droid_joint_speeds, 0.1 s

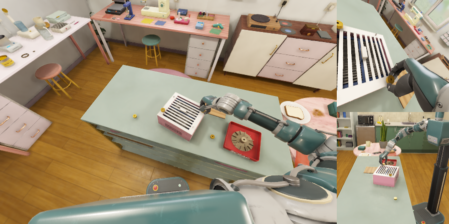R joints 27 66 -52 112 37 -49 44, 492 -256 132, -1 1 -100, 99 14 0, 18, tips 15 30 124, 23 64 125, 7 61 124, -10 43 56, -22 42 51. Torso joints 832. Base. Head -5 58. Camera 120 -13 739, 53 -4 -85, -9 -100 0

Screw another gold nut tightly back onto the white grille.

[-0.14, -0.61, 0.25, 0.11, -0.88, -1.64, 1.69, 0.97, 0.000, 0.000, 0.000, 0.000, 0.000, 0.000, 0.000, 0.000, 0.000, 0.000, 0.000, 0.000, 0.000, 0.000, 0.000, 0.000, 0.000, 0.000, 0.00, 0.00, 0.00]
